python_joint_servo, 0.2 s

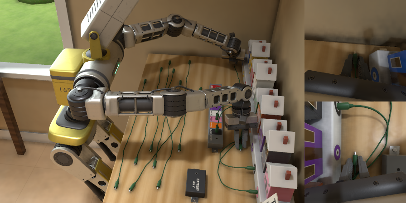R joints 93 -2 -113 40 -88 86 -61, 600 -101 15, 10 -33 -94, -97 -23 -2, 17. L joints 93 38 -120 47 -110 72 -81, 598 519 16, 13 63 -77, 99 -17 3, 17. Torso joints 302. Base. Camera 417 -1077 951, -12 78 -61, 99 14 -2
right.servo_j([1.627, -0.028, -1.977, 0.699, -1.541, 1.499, -1.071])
right.gripper.move(0.017)
left.servo_j([1.627, 0.666, -2.096, 0.820, -1.922, 1.248, -1.409])
left.gripper.move(0.017)
torso.move(0.302)
base.move(0.000, 0.000, 0.000)

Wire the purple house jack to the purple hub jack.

right.servo_j([1.619, -0.039, -1.975, 0.671, -1.532, 1.513, -1.112])
left.servo_j([1.623, 0.657, -2.097, 0.806, -1.914, 1.262, -1.436])
